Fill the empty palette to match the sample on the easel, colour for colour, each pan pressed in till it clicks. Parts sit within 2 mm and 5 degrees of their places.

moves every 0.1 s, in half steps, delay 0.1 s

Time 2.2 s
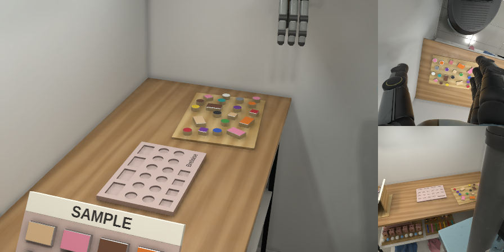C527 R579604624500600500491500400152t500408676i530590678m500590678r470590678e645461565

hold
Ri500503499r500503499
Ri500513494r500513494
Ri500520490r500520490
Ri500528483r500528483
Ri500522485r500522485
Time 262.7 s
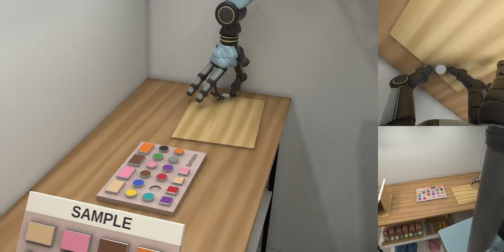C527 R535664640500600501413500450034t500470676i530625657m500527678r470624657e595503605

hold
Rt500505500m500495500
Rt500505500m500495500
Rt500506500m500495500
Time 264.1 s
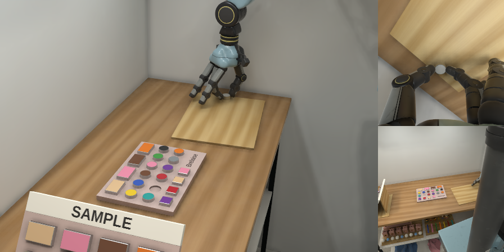C527 R535664640500600501413501450024t500474676i530612667m500521678r470612667e595503605

R500482500
R500476500i500499500
R497474493i500499501
R491478480
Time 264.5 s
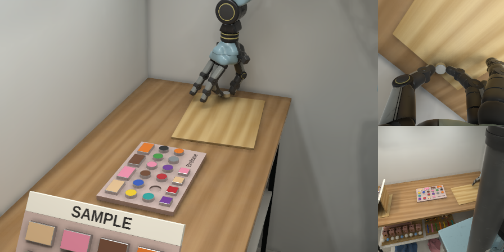C527 R535661640500600501413500450024t500475676i530609668m500522678r470614666e596501604

R480484450
R470492422
R461496396
R455498381
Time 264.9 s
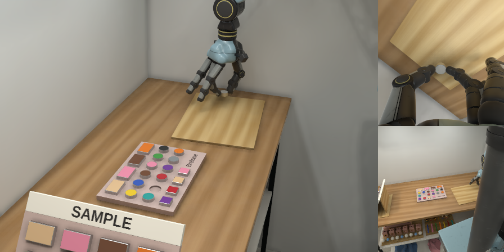C527 R531658630500600500413500450024t500475676i530608669m500522678r470615666e594497598

R452500372
R452500372500498500500
R452500374
R454500375498498500500
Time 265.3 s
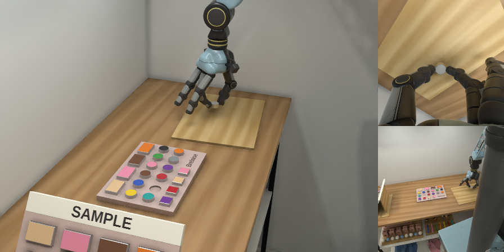C527 R522658605500600501413500450024t500475676i530608670m500522678r470615666e585494585

R452500374498498500500
R454500375
R452500374
R452500374500498500500
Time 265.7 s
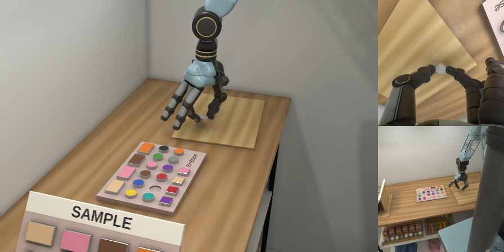C527 R512658580500600500414500449024t500475676i530608670m500522678r470615666e576493571

R452500374
R452500374
R452500374
R452500374500498502500e468514436
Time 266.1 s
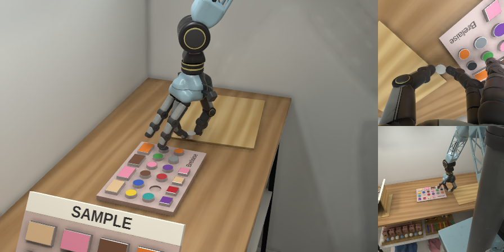C527 R503658554500600501414501449024t500475676i530608670m500522678r470615666e567494555

R454500375
R452500376498498500500
R452500374498498500500
R454502377
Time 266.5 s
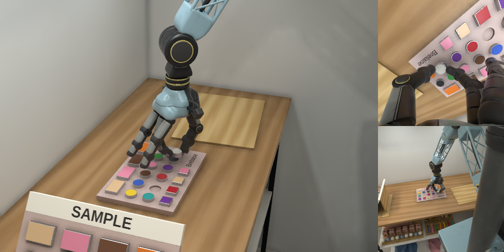C527 R493658528500600500415500448024t500475676i530608670m500522678r470615666e561497541

R458500388500498502500
R463498405
R473500433
R485500457
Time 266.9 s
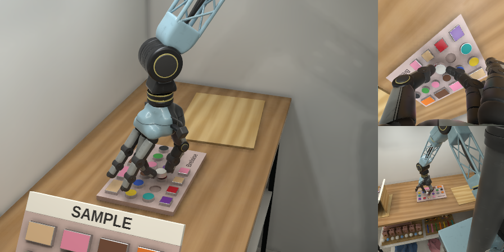C527 R484658504500600500415500447024t500475676i530608670m500522678r470615666e556502528

R493500481
hold
hold
hold
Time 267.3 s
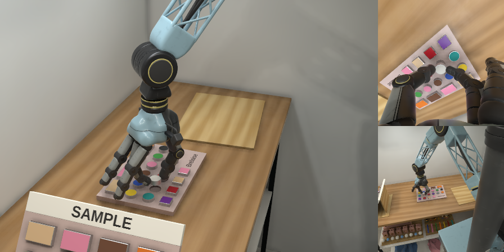C527 R482658499500600500415500447024t500475676i530608670m500522678r470615666e554503525

hold
hold
R500508502
R500516502
R500522502
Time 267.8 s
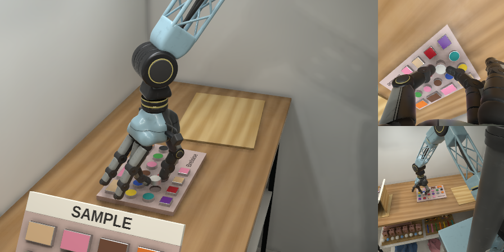C527 R482659499500600500415500447024t500475676i530608670m500522678r470615666e554503525

R500520500t500503499m500495499
R500512500t500501500m500498500
Rt500499500m500501500
hold
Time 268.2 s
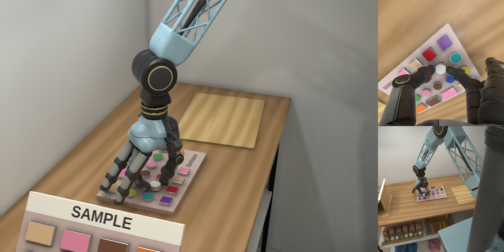C527 R482663499500600500415500447024t500475676i530608670m500522678r470615666e552506524

Rt500499500m500501500
Rt500498500
Rt500496500m500503500
Rt500495500
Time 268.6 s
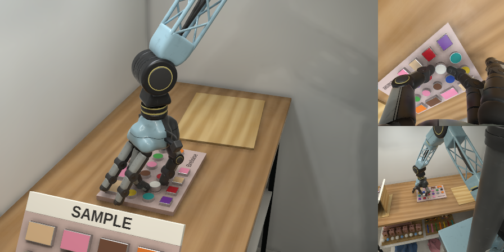C527 R482662499500600500415500447027t500473676i530608670m500524679r470615666e552506524

hold
Rt500496500
Rt500499500
Rt500501500
hold
R500492500
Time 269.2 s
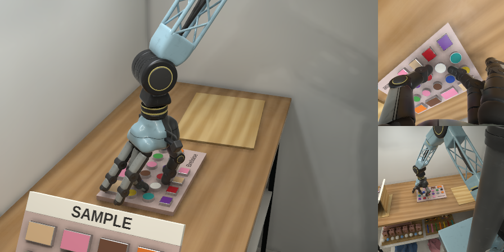C527 R482662499500600500415500447034t500469676i530608670m500526678r470615666e552506524

R504482501502500498500
R515476509505500493500t500501500i500507495m500501500r500504497
R528480515506500489500i500511492r500507494
R526500514506500491500i500513490r500506495
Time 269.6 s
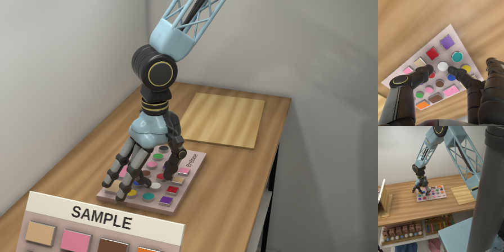C527 R484659500503600502415503447033t500470676i530611668m500527678r470616664e554504524

R516518511505500493500i500510492r500505496
R508526503i500507495r500505496
R504524503r500505496
Rr500503497
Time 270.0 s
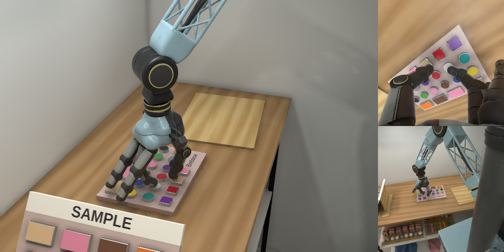C527 R486661501506600504416507447032t500470676i530623658m500526677r470621660e553504523

R506520503
Rm500502503
Rr500501499
R506516503t500497500m500506504
R506502503t500494500m500511504
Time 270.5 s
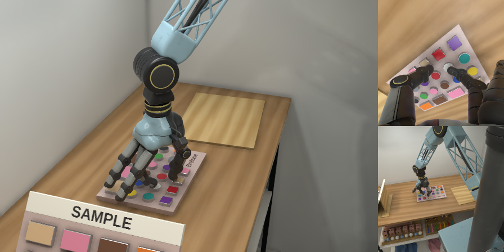C527 R486661501505600504416506447032t500470676i530624657m500525676r470624658e553504523

R505488505501500496500t500491500i500500499m500517504
R505484505498500502500t500489500m500522503
R507482509494500509500t500488499i500501499m500522500r500501499
R523478534494500509500t500487500m500510499
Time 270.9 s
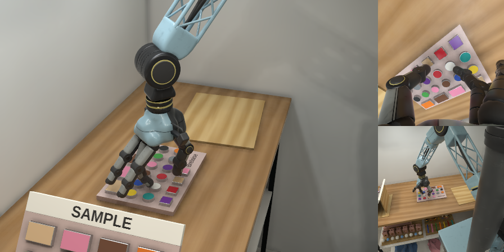C527 R487659502504600503415505447059t500461676i530623657m500543680r470624657e555503524

R538470563497500506500m500502498
R552464590498500502500t500494500
R560460601
R565458608
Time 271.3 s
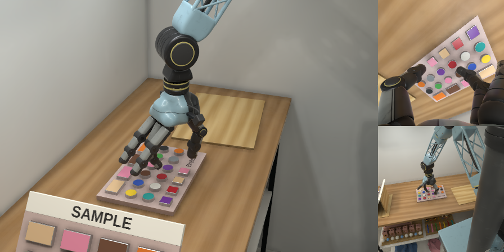C527 R495652516500600500415500447074t500451676i530625657m500548678r470625657e563494532

R565458608
R565460608
R563460608
R563458608
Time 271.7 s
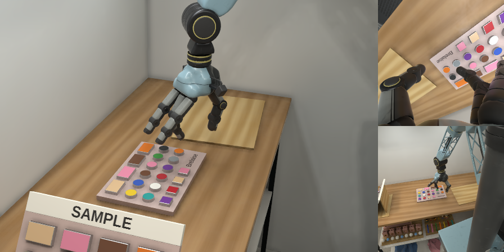C527 R509644538500600500416500446075t500450676i530625657m500548678r470625657e576484545

R563458606
R565460606
R563460606
R557464597
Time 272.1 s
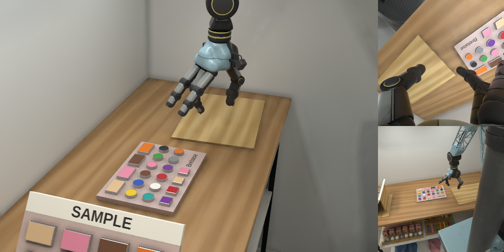C527 R522636560500600500416500446075t500450676i530625657m500548678r470625657e590476554

R549470581
R533478556
R520486536
R510494516
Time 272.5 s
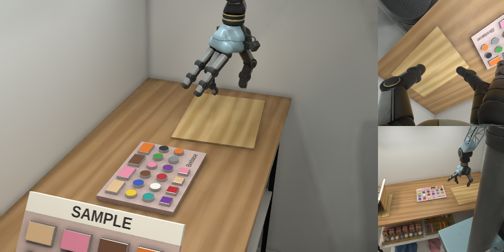C527 R531630575500600500416500446075t500450676i530625657m500548678r470625657e601471560

hold
R500500500
hold
hold
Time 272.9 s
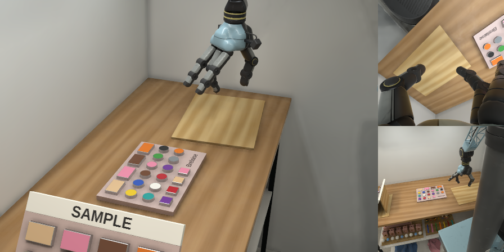C527 R531629577500600500415501447075t500450676i530625657m500548678r470625657e602471560

hold
hold
hold
hold
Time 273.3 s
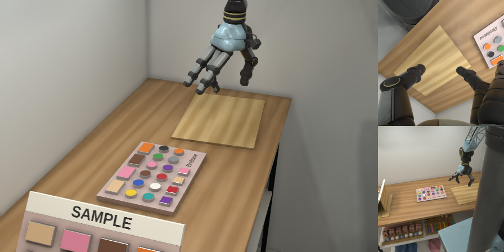C527 R531629577501600501415501447075t500450676i530625657m500548678r470625657e602471560

hold
hold
hold
hold
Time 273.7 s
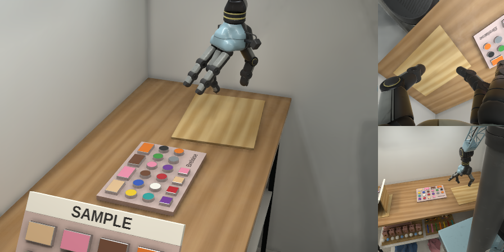C527 R531629577501600501415501447075t500450676i530625657m500548678r470625657e602471560

done
